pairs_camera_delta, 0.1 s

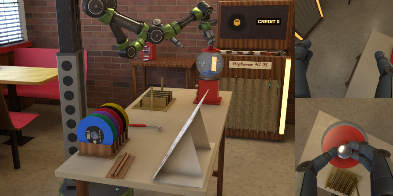R 398 -350 2225, 34 88 33, 23 26 -94, 19, tips 0 -19 144, 12 17 145, -12 18 145. L 248 -401 2672, 75 61 27, 11 28 -95, 126, tips 0 74 145, 12 -72 147, -12 -72 147. Base. Camera 690, -2 -96 -28

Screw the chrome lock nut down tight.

R: position x=+0 y=-1 z=+1 rotation rx=+1.0 ry=+34.2 rz=+9.6 grip=-15 thumb thumb_x=+0 thumb_y=+19 thumb_z=-9 index index_x=+0 index_y=-14 index_z=-5 middle middle_x=+0 middle_y=-16 middle_z=-6 | L: position x=+0 y=+0 z=+0 thumb thumb_x=+0 thumb_y=+0 thumb_z=+0 index index_x=+0 index_y=+0 index_z=+0 middle middle_x=+0 middle_y=+0 middle_z=+0 | base forward=+0 left=+0 turn_left=+0.0
